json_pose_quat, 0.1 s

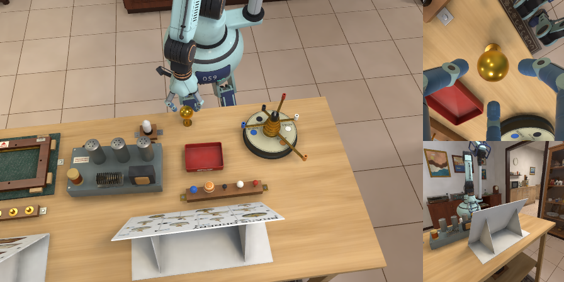R 251 -156 118, 0 0 -100, -26 97 0, 65, tips 0 -41 146, 35 20 146, -35 20 146. Base. Camera 1021 -271 1128, -51 14 -85, 26 96 0
{"arm": {"position": [0.251, -0.156, 0.118], "rotation": [0.000, 0.129, -0.992, 0.002], "gripper": 0.065, "thumb": [0.000, -0.041, 0.146], "index": [0.035, 0.020, 0.146], "middle": [-0.035, 0.020, 0.146]}, "base": [0.000, 0.000, 0.000]}

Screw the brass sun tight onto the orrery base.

{"arm": {"position": [0.252, -0.155, 0.113], "gripper": 0.066, "thumb": [0.000, -0.040, 0.146], "index": [0.036, 0.020, 0.146], "middle": [-0.035, 0.021, 0.146]}}
